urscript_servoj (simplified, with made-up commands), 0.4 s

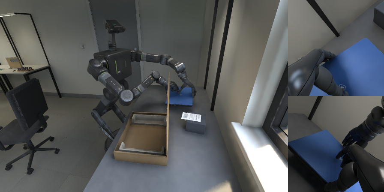R joints 55 3 -69 95 12 -71 50, 490 151 90, 23 14 -96, 85 46 27, 54, tips 15 -3 124, 15 88 125, 6 44 74, -10 40 66, -21 39 59. L joints 81 31 -82 80 57 -75 66, 599 158 93, -17 -10 -98, -95 -24 19, 96, tips 15 12 123, 21 -106 124, 3 -106 126, -13 -105 122, -28 -104 102. Torso joints 288. Base. Camera 890 -864 611, -51 73 -45, 84 54 -7
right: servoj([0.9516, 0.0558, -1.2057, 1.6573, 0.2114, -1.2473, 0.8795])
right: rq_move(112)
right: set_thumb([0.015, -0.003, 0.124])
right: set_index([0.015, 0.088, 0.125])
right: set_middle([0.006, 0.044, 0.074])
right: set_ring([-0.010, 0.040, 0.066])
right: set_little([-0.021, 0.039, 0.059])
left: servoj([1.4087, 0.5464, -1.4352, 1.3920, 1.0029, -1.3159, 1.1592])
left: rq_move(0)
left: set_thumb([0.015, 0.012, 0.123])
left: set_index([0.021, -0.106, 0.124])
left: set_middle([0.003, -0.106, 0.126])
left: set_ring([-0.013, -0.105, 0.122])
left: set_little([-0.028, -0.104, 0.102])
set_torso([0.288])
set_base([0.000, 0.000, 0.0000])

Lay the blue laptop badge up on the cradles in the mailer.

right: servoj([0.9007, 0.0521, -1.2394, 1.8920, 0.0488, -1.5608, 1.0363])
right: rq_move(153)
right: set_thumb([0.005, 0.039, 0.118])
left: servoj([1.4078, 0.6044, -1.4330, 1.7034, 1.0223, -1.4046, 1.2154])
left: rq_move(21)
left: set_thumb([0.015, 0.013, 0.124])
left: set_index([0.020, -0.085, 0.129])
left: set_middle([0.004, -0.088, 0.127])
left: set_ring([-0.012, -0.094, 0.124])
left: set_little([-0.028, -0.104, 0.103])
set_torso([0.289])
set_base([0.000, 0.000, 0.0001])
